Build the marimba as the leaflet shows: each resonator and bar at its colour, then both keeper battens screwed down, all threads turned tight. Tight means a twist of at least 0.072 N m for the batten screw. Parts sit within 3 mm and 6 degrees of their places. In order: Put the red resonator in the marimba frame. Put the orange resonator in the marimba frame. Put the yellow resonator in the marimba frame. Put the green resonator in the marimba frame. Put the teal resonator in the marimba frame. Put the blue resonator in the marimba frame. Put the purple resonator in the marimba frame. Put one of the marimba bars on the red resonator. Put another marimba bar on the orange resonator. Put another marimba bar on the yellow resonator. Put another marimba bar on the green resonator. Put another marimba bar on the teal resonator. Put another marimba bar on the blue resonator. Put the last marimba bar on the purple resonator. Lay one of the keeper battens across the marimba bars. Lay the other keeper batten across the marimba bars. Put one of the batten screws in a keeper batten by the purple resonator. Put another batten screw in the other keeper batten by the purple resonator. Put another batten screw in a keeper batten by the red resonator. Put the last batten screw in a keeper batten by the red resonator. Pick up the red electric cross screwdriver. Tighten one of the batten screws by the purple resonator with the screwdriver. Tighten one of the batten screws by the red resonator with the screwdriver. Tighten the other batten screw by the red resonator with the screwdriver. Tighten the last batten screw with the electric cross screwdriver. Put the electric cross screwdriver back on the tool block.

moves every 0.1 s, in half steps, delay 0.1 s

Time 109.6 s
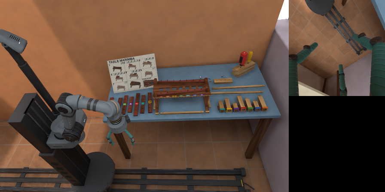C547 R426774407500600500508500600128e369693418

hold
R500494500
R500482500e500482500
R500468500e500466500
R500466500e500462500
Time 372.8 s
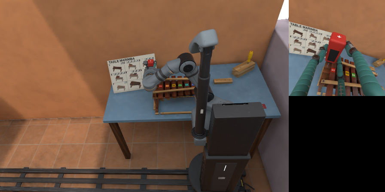C547 R480740536507535594551418526059e527689468

R507502578
R504514543
R501520516
R499514499
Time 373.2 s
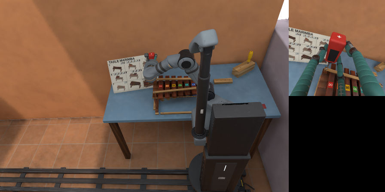C547 R481741550508535594552418526059e528690474

R500506497499500501500
hold
R500498500
hold
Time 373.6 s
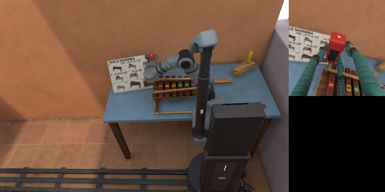C547 R481743550507535593552419526059e528690474

hold
hold
hold
R500504500
R499508501
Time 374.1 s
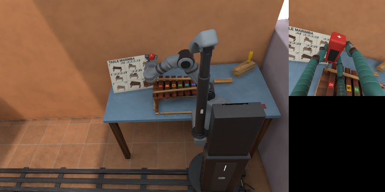C547 R481743550507535593552419526059e527690474

R500508500
R500506500
R501508499
R501510499
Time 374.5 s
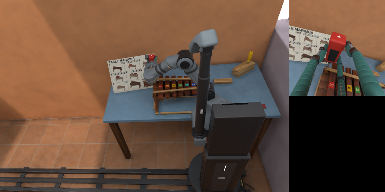C547 R481745550507535593552419526059e526690474

R500512500
R500514503
hold
R500514503
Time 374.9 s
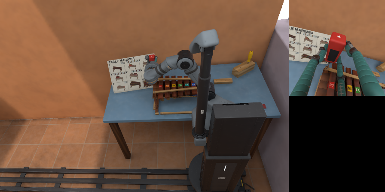C547 R481745550507534594552419526059e526691474

hold
hold
R500514503
hold
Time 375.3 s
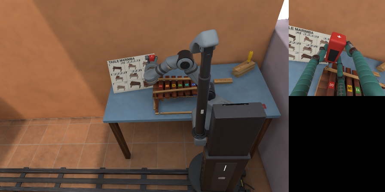C547 R481745550507534594552419526059e526691474

R500514503
hold
R500514503
hold
